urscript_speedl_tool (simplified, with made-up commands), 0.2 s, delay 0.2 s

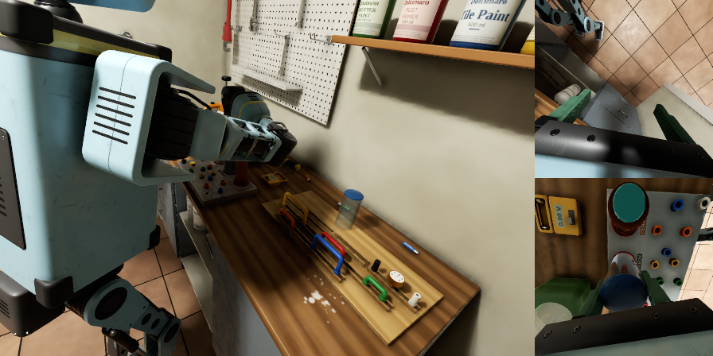R -96 411 908, 0 100 0, -66 0 -75, 59. L -689 339 914, 1 100 0, -91 1 42, 110. Base. Camera 538, 6 50 86, 99 -12 0

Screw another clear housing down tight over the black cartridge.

right: speedl(in_tool([0.000, 0.000, 0.000, 0.00, 0.01, -1.87]), a=5)
right: rq_move(93)
left: speedl(in_tool([0.000, 0.000, 0.000, 0.00, 0.00, 0.00]), a=5)
left: rq_move(0)
set_base([0.000, 0.000, 0.00])
